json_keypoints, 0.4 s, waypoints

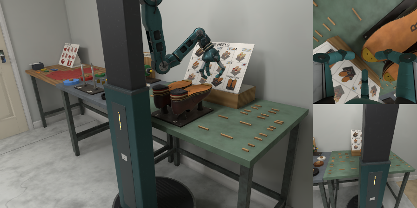R 345 -171 198, 0 0 -100, -35 94 0, 55, tips 0 -35 141, 31 18 141, -31 18 141. Base. Camera -769 -932 553, 63 69 -35, 72 -69 -6
{"arm": {"points": [345.0, -170.4, 317.8, 357.7, -205.6, 197.8, 331.9, -135.7, 197.7], "thumb": [0.0, -35.1, 141.0], "index": [30.9, 17.8, 140.6], "middle": [-31.1, 17.9, 140.8]}, "base": [0.0, 0.0, 0.000]}

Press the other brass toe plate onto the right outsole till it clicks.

{"arm": {"points": [324.6, -241.3, 348.6, 337.0, -276.6, 228.6, 311.1, -206.3, 228.6], "thumb": [0.0, -34.9, 140.5], "index": [31.4, 17.5, 140.7], "middle": [-31.2, 18.4, 140.9]}, "base": [-0.2, 0.0, 0.000]}
